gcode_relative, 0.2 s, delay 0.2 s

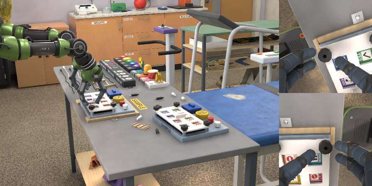R 458 -115 885, -9 -1 -100, -99 -10 9, 31, tips 0 -25 145, 12 23 147, -12 23 147. L 458 116 885, -8 4 -100, 90 -43 -9, 31, tips 0 24 145, 12 -24 146, -12 -23 146. Base. Camera 196 -1605 1387, 29 91 -30, 95 -31 -3

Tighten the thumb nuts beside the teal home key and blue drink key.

T1 G91 G1 X0.4 Y0.1 Z-5.7 A0.0 B0.0 C0.0 S30.8
T2 G91 G1 X-0.1 Y-0.4 Z-6.2 A0.0 B0.0 C0.0 S31.1
